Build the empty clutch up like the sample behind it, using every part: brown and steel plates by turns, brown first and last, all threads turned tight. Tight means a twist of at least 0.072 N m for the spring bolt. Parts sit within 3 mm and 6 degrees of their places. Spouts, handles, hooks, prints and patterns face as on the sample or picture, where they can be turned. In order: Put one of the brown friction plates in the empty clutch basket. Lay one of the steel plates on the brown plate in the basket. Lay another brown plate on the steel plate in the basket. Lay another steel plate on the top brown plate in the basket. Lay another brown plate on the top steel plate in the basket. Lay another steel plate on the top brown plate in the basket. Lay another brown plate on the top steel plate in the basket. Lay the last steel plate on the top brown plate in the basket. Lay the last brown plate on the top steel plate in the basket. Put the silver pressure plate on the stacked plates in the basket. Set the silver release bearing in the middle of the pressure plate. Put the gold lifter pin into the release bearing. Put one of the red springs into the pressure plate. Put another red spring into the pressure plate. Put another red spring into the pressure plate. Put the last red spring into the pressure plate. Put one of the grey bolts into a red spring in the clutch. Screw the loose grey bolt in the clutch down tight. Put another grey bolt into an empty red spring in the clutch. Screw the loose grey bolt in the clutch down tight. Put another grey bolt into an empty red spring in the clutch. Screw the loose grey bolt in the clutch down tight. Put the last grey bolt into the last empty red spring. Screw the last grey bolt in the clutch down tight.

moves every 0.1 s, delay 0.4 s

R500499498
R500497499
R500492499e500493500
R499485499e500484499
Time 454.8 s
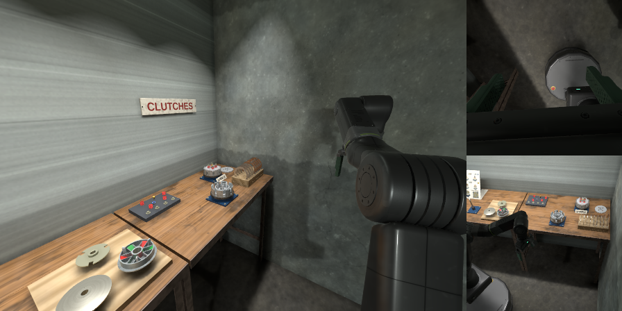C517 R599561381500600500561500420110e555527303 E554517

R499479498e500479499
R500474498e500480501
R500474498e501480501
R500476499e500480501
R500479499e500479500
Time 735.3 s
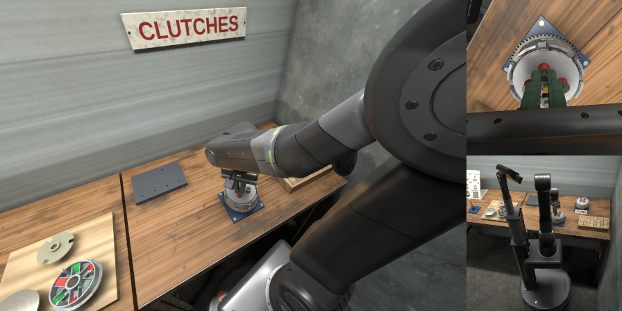C545 R501628336500600500408500539009e531507276 E550545

R501501499500556500500
R501501499500556500500
R501501499500556500500
R501501499500555500500
R501501499500555500500
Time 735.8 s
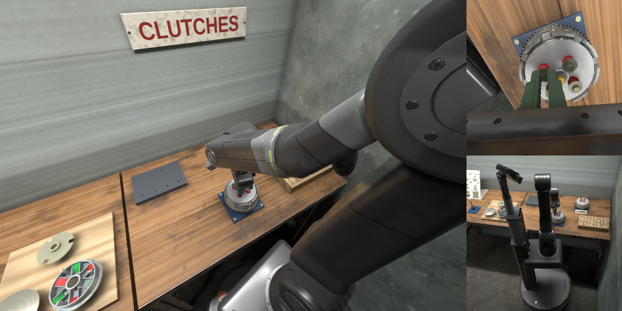C545 R501628336500600500487500599009e531507276 E550545

R501501498500556500500
R501501498500556500500
R501501498499555500500
R501501498499555500500
R501501498500556500500
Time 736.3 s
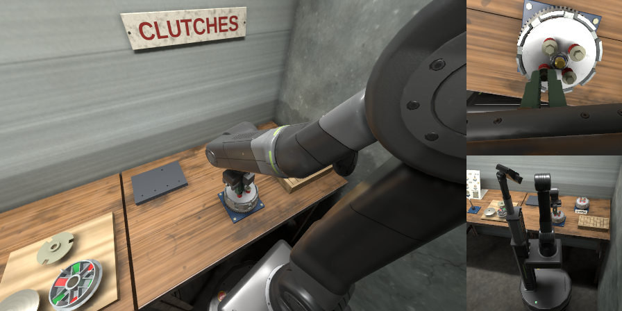C545 R501628337500600500579500562009e531507275 E550545

R501501498500556500500
R500501498500556500500
R500501498500556500500
R500500498500555501500
R500500498500555501500
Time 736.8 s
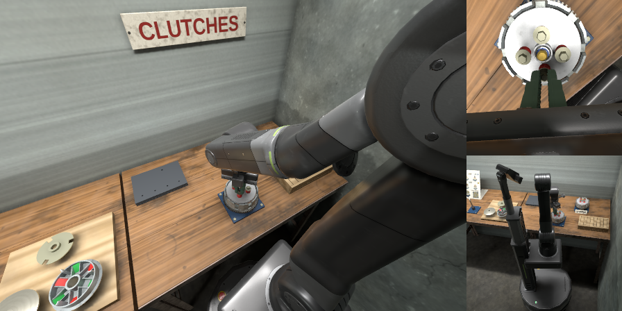C545 R501628337500600500593500463009e531507275 E550545

R500500499500556501500
R500500499500556501500
R500500499500555500500
R500500499500551500510
R500500499500532501507
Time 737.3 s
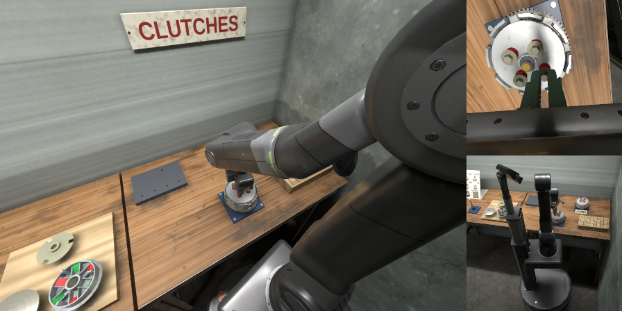C545 R501628336500600500516500401009e531507275 E550545

R500500499500512501500
hold
hold
hold
R501500500500496500500
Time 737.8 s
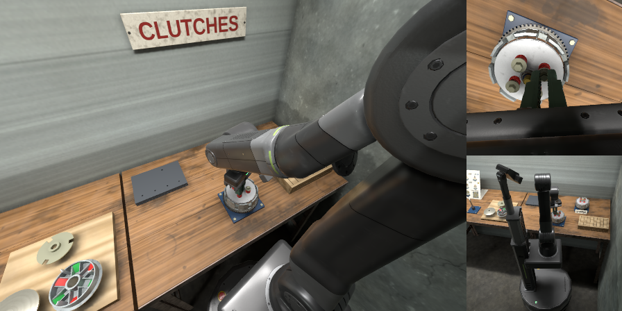C545 R501628336500600500440500420009e531507276 E550545

R501500500500476500500
R501500500500454500500
R501499500500444500500
R501499499500442500500
R501499499500442500500
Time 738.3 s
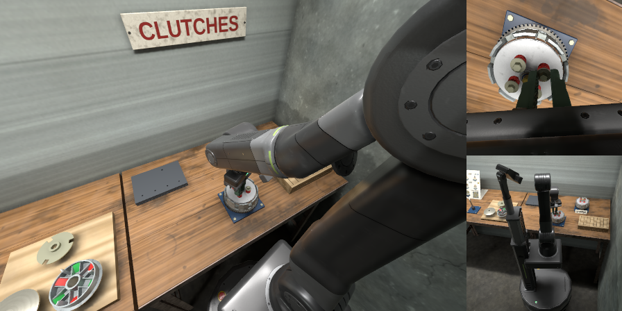C545 R501628336500600500445500417016e531507276 E550545

R501500500500443500500
R500500500500443500500
R500500500500442500500
R501500500500442500500
R501500500499442500500
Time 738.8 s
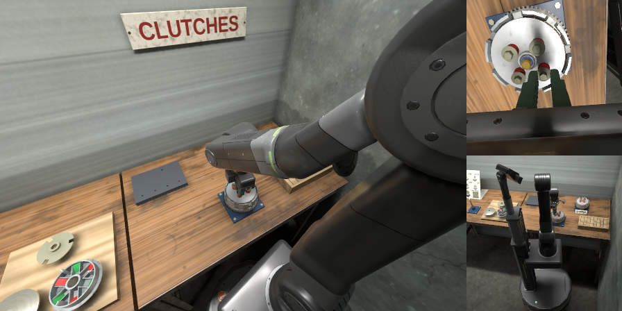C545 R501628336500600500545500411016e531507276 E550545

R501499499499442500500
R501499499500443500500
R501500500500443500500
R501500500500442500500
R501500500500442501500
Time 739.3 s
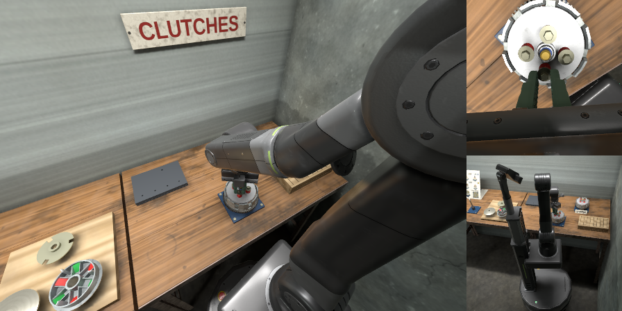C545 R501628336500600499600500499016e531507276 E550545

R501500499500442501500
R501500500500442500500
R501499500500442500500
R501499500500443500500
R501500500500443500500
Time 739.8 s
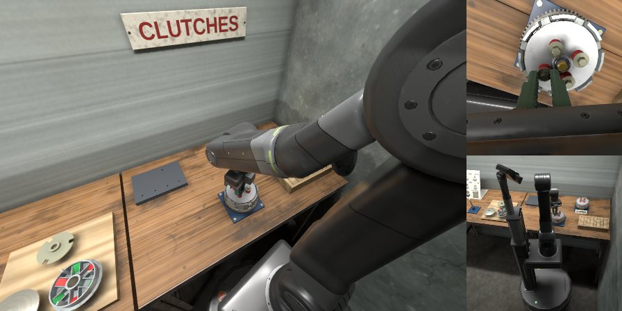C545 R501628336500600500548500588016e531507276 E550545

R500500499500442500500
R500500499500442500500
R501499500500442500500
R501499500500446501484
R501500500500467501500
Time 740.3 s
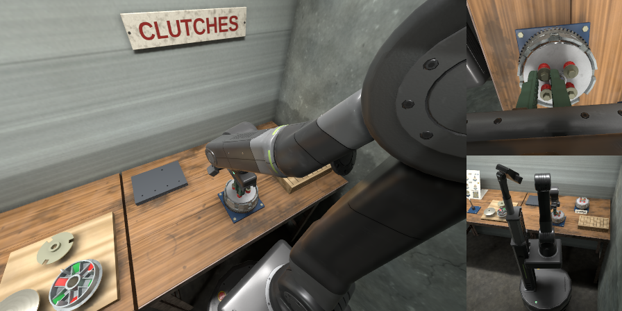C545 R501628336500600499444501583016e531507276 E550545

R501500500500489500500
hold
hold
hold
hold
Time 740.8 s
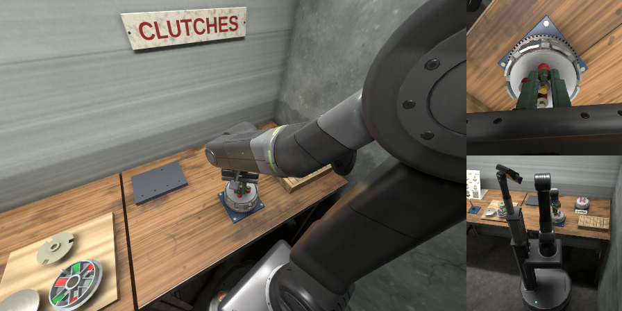C545 R501628336500600499401500513016e531507276 E550545

hold
R501500499501524500500
R501500499501548500500
R501500499500556500500
R501500499500557500500
R501500499500558500500
R501500499500558500500
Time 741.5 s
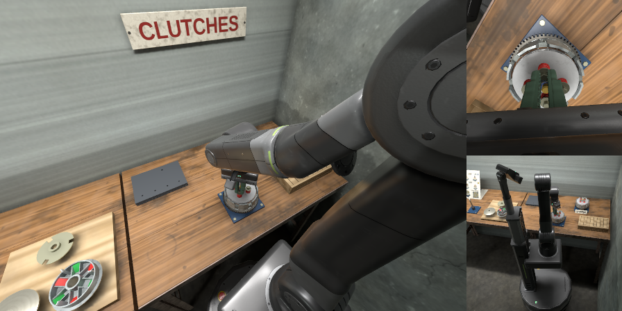C545 R501628336500600500407500537009e531507276 E550545

R501500499500557500500
R501500499500557500500
R501500499500558500500
R501500499500558500500
R501500499500558500500
